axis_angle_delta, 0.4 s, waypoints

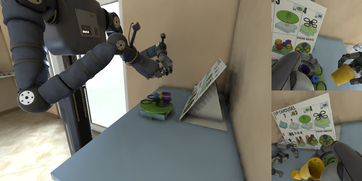R 410 68 233, -24 82 -51, 94 7 -33, 40, tips 15 20 124, 24 75 125, 6 75 125, -10 42 56, -22 42 51. L 411 177 226, -26 -85 -45, -93 10 35, 55, tips 15 -12 124, 24 -82 126, 6 -82 125, -10 -40 66, -21 -39 60. Base. Camera 634 -495 336, -46 83 -30, 88 47 -4

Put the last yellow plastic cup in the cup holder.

right position: -1.1 3.0 -1.4; rotation: -0.69 -0.50 0.52 24.9; gripper: 2.5; thumb: 0.1 1.1 -0.2; index: -0.1 -0.7 -0.1; middle: 0.0 -0.4 -0.1; ring: 0.0 0.0 0.0; little: 0.1 -0.1 0.1
left position: -1.1 3.6 -2.1; rotation: 0.65 -0.54 -0.53 24.3; gripper: 5.5; thumb: 0.0 0.0 0.0; index: 0.0 0.0 0.0; middle: 0.0 0.0 0.0; ring: 0.0 0.0 0.0; little: 0.0 0.0 0.0
base: 0.0 0.0 0.0
